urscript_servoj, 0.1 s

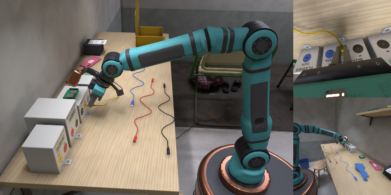R joints -15 8 98 -2 43 3, 817 190 56, 49 10 -87, -22 98 -1, 9. Camera 352 983 675, 21 -81 -55, -96 -26 1
servoj([-0.2535, 0.1367, 1.7189, -0.0380, 0.7587, 0.0512])
rq_move(234)

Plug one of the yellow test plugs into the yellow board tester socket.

servoj([-0.2527, 0.1652, 1.6869, -0.0375, 0.7601, 0.0503])
rq_move(255)
